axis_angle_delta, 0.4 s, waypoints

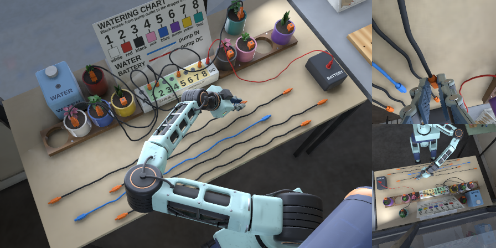R 477 -164 60, 2 -68 -73, 100 2 0, 13. Base. Camera 47 268 1200, 36 -18 -92, -45 -89 -1

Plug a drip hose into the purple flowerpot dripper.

position: 1.3 -4.0 7.8; rotation: 0.60 -0.13 -0.79 33.2; gripper: 0.0
base: 0.0 0.0 0.0
